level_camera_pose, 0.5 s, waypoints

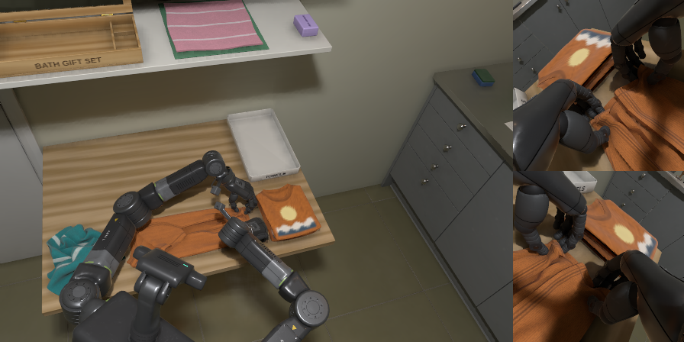R 89 1229 720, -8 99 14, 80 -2 60, 16, tips 16 34 122, 21 64 124, 4 66 125, -13 62 122, -28 64 109. L 58 1227 822, 0 99 -16, -100 1 6, 20, tips 16 -32 123, 21 -65 124, 4 -69 124, -13 -66 122, -27 -68 109. Base. Camera 1244, 7 77 63, 100 -9 0
R522807430492599514580498560016t500500500i500500500m500500500r500500500l500500500 L515807455500599484400501506020t500500500i500500500m500500500r500500500l500500500 B500500500

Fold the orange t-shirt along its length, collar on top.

R522808430493599513580498559027t499492502i500504501m500502500r500506500l500506500 L515808455501599485400502506028t499507502i500497501m500500501r500496500l500497500
